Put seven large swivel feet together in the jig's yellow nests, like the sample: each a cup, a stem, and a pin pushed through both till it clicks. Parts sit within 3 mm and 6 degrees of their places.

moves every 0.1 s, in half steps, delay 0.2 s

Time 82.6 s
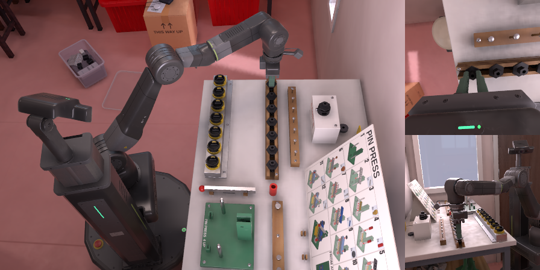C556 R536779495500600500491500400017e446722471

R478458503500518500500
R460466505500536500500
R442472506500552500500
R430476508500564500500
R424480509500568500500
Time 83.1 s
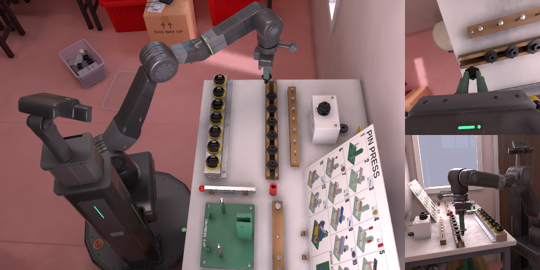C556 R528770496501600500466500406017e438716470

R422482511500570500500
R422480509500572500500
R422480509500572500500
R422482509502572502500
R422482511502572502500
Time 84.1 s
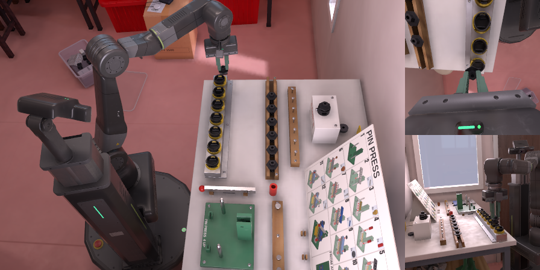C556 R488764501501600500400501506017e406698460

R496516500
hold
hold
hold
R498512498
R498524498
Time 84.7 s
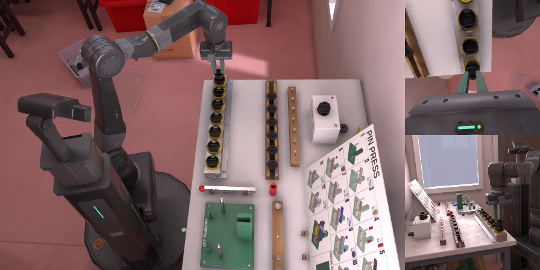C556 R487767501500600500400500509017e405698460

R498528498
R498522500
R498512500
hold
hold
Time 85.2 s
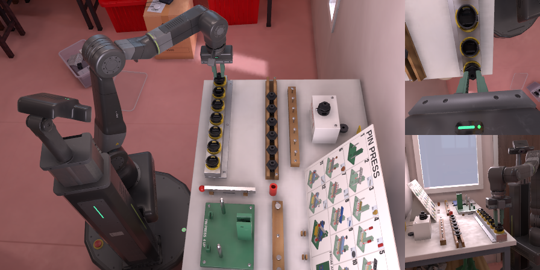C556 R487773501500600500400500509017e405698460

R498500500500500500510
hold
hold
hold
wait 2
R498496498
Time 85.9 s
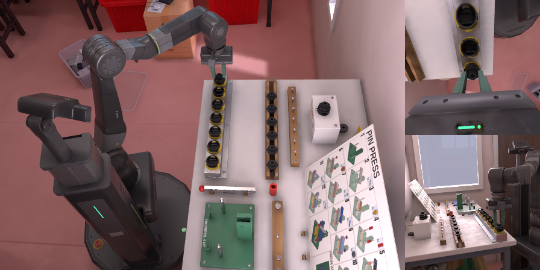C556 R487773501500600500400500509027e405698460

R500482498
R508468498504502500496
R536470491512508500500
R565480482522512497500
R591492475532516495500
R605500472536520493500
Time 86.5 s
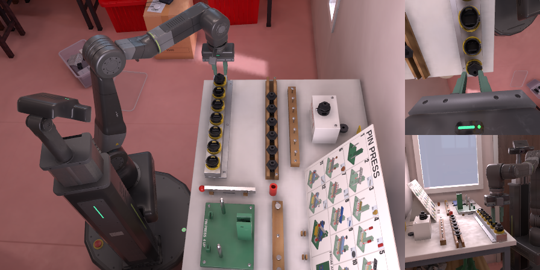C556 R493768500501600506401500513023e409699459

R613504470538522491500
R613506470538522487500
R613506470537522485500
R613506472537522485500
R613506470537522485500
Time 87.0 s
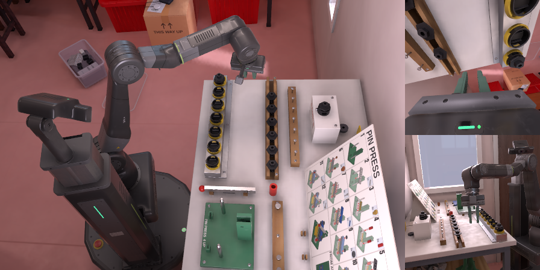C556 R522769493512592537405500531023e425704455

R609506472535522483500
R591510477527518483500
R569514484522514487500
R542518491514508492500
R518520495506504496500
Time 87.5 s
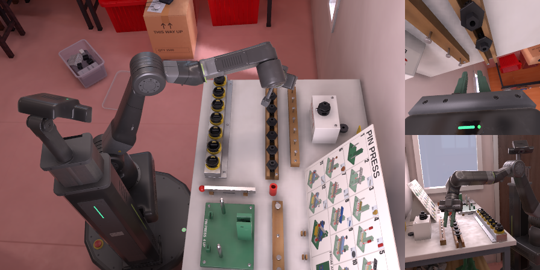C556 R550771486532575558412500548023e439712449

R502512500
hold
hold
hold
hold
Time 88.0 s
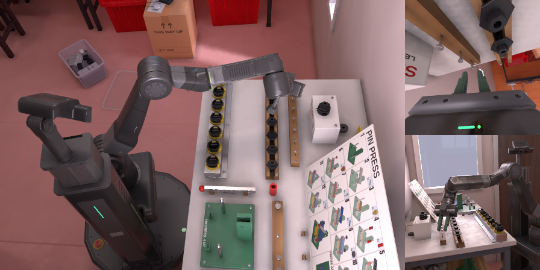C556 R554775485535571561414500550023e441713449

hold
R498498502
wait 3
R500510504500500498500
R502518504
R500516504
R498506502500500500478
hold
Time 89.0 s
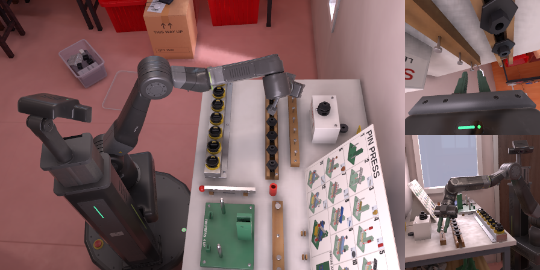C556 R554778485536571561414500550023e442714449

hold
hold
hold
hold
R498496500
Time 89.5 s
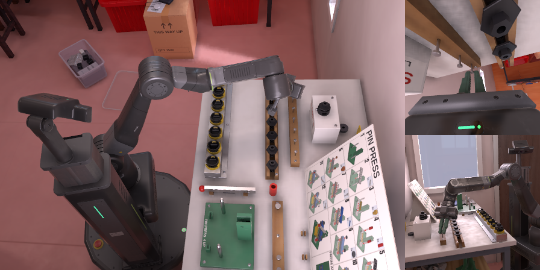C556 R554778485536571561414500550009e442714449

R498478500
R498458500
R492448502498496502500
R486448502494492502500
R472456507488484506500
R456470512482472509500
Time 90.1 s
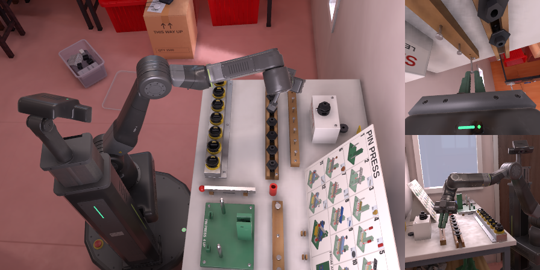C556 R553768485533572560412500548009e440713449

R440486514472460511500
R426494515464452511500
R421498519460450509500
R419500519458448505500
R419500519458446501500
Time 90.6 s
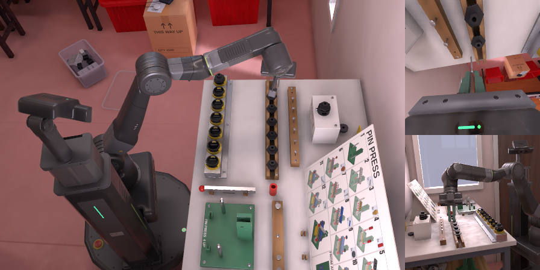C556 R535764489505590543400501509009e439713455

R417500517458448499500
R417500517458448495500
R419500517460448489500
R419500519461448485500
R419500517461448483500
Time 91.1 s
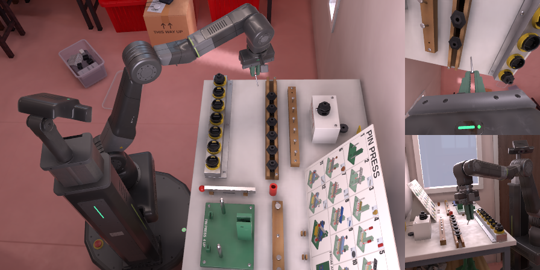C556 R516764493497600510406501465009e427707463

R421500517463448479500
R421498517467448475500
R419498517471448471500
R419500517473448469500
R420500515477448467500
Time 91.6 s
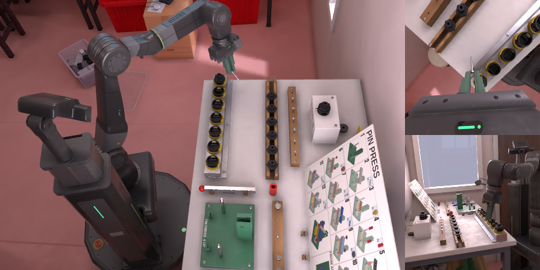C556 R492764498526595480438501422009e403698461

R420500515481450467500
R420502515485450465500
R425508517487450464500
R436522514493458470500
R452538510497470478500
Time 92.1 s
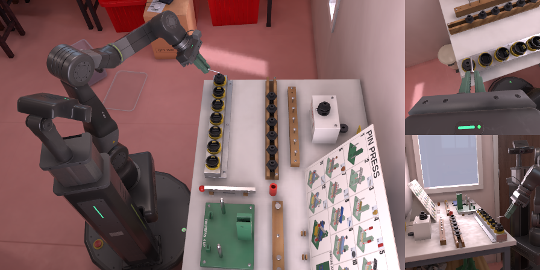C556 R473765502560578485476500403009e381693444

R474556505498484488500
R492566500500494496500
R508554500
R512532498500500500500
R508514498
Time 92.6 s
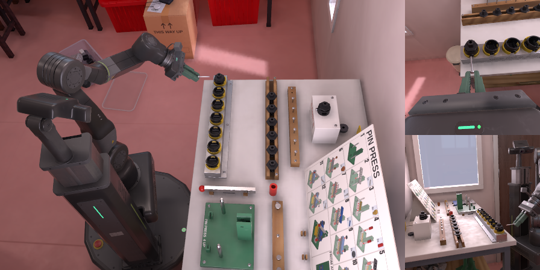C556 R467779503570571494491500400009e380693443

hold
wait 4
R500500498
hold
hold
R500498500
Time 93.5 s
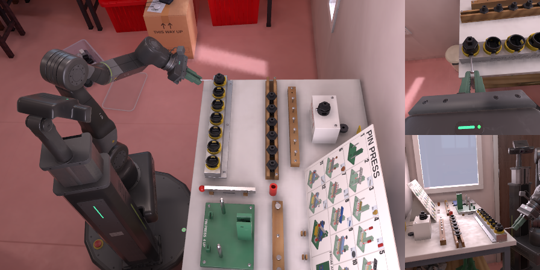C556 R469780503570571493491500400009e381693444

hold
R500500500
R502502500
R506502500
R510500500
R514500498
R516500497
R516498499
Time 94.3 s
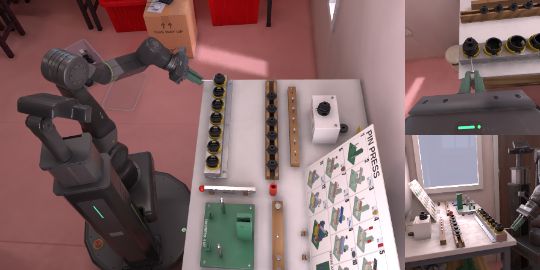C556 R471781503570571493490500400009e382693445

R510498500
hold
hold
R512498498
R524496497
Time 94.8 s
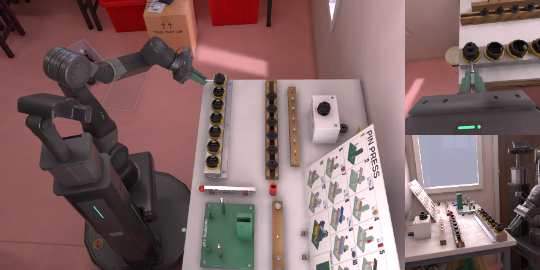C556 R473781503570571493491500400009e383693446

R530496497
R528498497500500498510
R520498497500500498507
R512500498
hold
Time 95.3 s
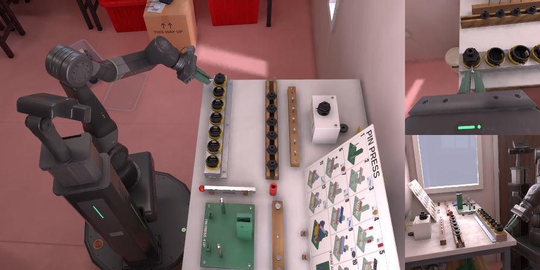C556 R478780502570571493491500400009e384693448

R498500500
R486498500
R478498501
R482500501
R490500500
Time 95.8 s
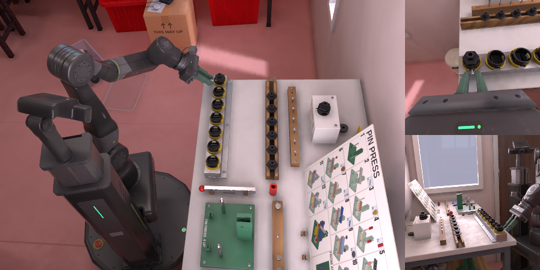C556 R478780502570571493491500400016e384693447

hold
hold
R498500500500500500484
hold
hold
hold
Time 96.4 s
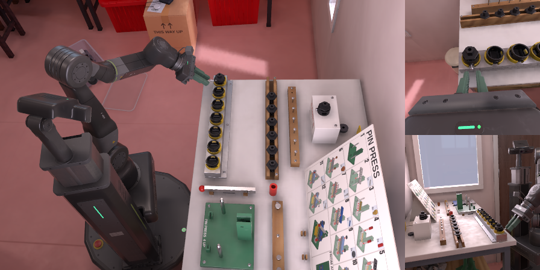C556 R476780502570571493491500400006e383693447

R500498500
R508498500
R514500500
R516500497
R520498497
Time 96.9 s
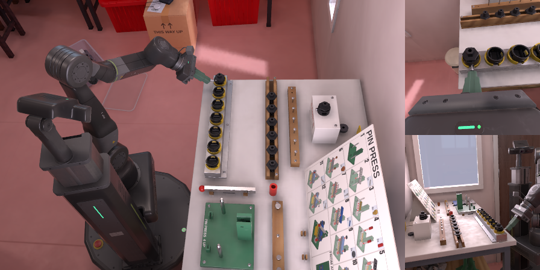C556 R477780502570571493491500400000e384693448

R520500497
R516500497
hold
hold
hold
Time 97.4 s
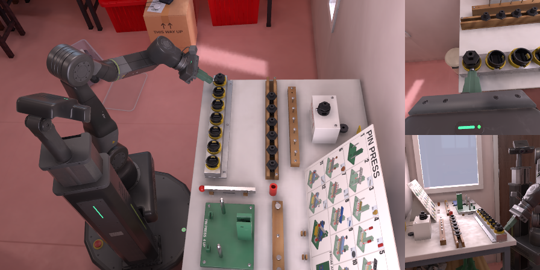C556 R479780502570571493491500400000e385693448

R506502498
R502502498500500498515
R502500500
R502500500
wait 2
R500498500
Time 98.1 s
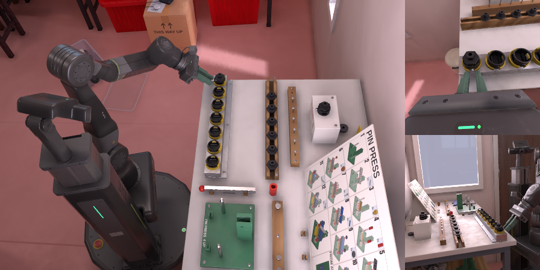C556 R480780502570571493491500400015e385693448

R500498500500500500485
hold
hold
hold
hold
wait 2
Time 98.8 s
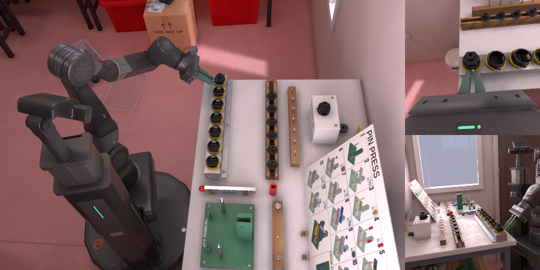C556 R480780502570571493491500400009e385693448

hold
R496500500
R494500500
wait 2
R496498498500500500510
R496498498500500500507
hold
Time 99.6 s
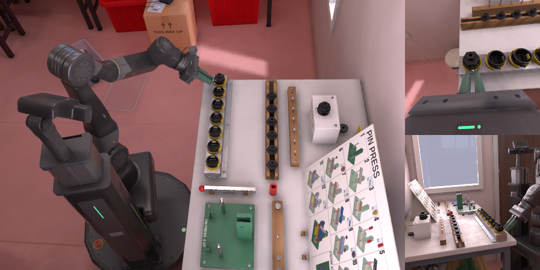C556 R480780502571570493491500400009e385693448

hold
R498500500
hold
R492494500
R478482503
